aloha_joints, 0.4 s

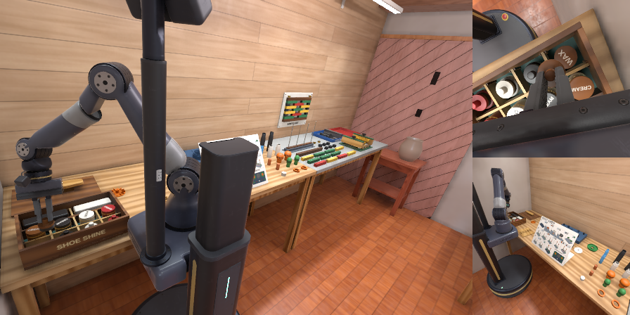R joints -56 41 87 20 62 54, 244 396 134, -33 4 -94, 14 99 0, 15. Torso joints 505. Base. Camera -592 360 688, 69 -61 -39, -62 -78 12
[-0.983, 0.720, 1.517, 0.345, 1.083, 0.937, 0.13, 0.505, 0.000, 0.000, 0.000]

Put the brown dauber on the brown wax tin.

[-1.033, 0.750, 1.470, 0.373, 1.063, 1.022, 0.09, 0.505, 0.000, 0.000, 0.000]
